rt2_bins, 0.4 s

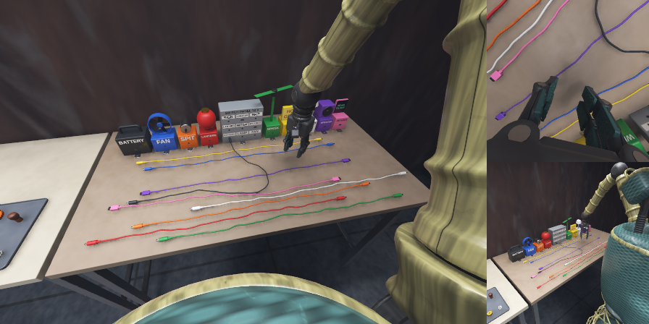R 659 -347 91, 4 -5 -100, 81 58 0, 46. Base. Head -13 44. Camera 130 -19 589, 70 -16 -70, -22 -98 0

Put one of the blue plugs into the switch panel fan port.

0 150 59 121 131 129 69 150 128 128 128 128 128
